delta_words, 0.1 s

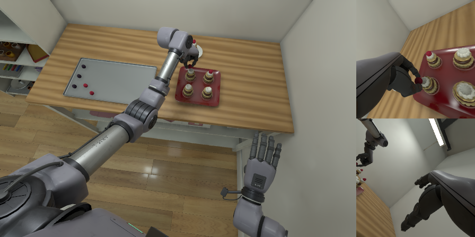R 273 521 91, 44 43 79, -7 -86 51, 96, tips 15 -12 123, 26 105 124, 5 106 125, -16 106 122, -40 102 103. L 62 614 536, 0 100 0, -84 0 -53, 6, tips 15 -31 124, 22 -60 126, 5 -44 69, -12 -41 61, -27 -38 56. Base. Camera 1525, 0 93 36, 100 0 0

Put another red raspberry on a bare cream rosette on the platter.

R left 3 down 1 tipaway 0i500500500m500500500r500500500 L left 4 tipaway 0 close 6t501496499i500504499m500500501r500500500l500500500 B505491492
